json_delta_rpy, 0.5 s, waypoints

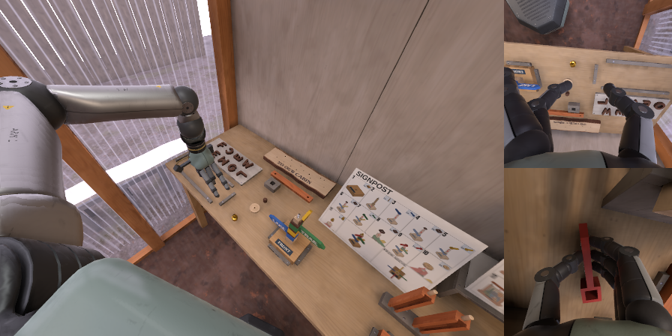R 373 -677 30, -8 -17 -98, -99 14 6, 6, tips 0 -15 144, 23 9 146, 0 9 147, -23 10 147. L 502 368 282, -2 -3 -100, 40 91 -4, 48, tips 0 34 145, 23 -102 129, 0 -32 147, -23 -102 129. Base. Camera 130 29 835, 64 26 -73, 37 -93 0

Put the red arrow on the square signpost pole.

{"right": {"position": {"x": 0.4, "y": 2.0, "z": 29.5}, "grip": 0.00, "thumb": {"thumb_x": 0.0, "thumb_y": 21.9, "thumb_z": -10.6}, "index": {"index_x": 0.0, "index_y": -12.0, "index_z": -4.8}, "middle": {"middle_x": 0.0, "middle_y": -11.5, "middle_z": -5.4}, "ring": {"ring_x": 0.0, "ring_y": -12.3, "ring_z": -4.8}}, "left": {"position": {"x": -0.3, "y": 0.3, "z": 0.1}, "grip": 0.39, "thumb": {"thumb_x": 0.0, "thumb_y": 0.7, "thumb_z": 0.0}, "index": {"index_x": 0.0, "index_y": 0.3, "index_z": 0.5}, "middle": {"middle_x": 0.0, "middle_y": 0.2, "middle_z": 0.0}, "ring": {"ring_x": 0.0, "ring_y": 0.1, "ring_z": 0.1}}, "base": {"forward": -0.1, "left": 0.0, "turn_left": 0.0}}
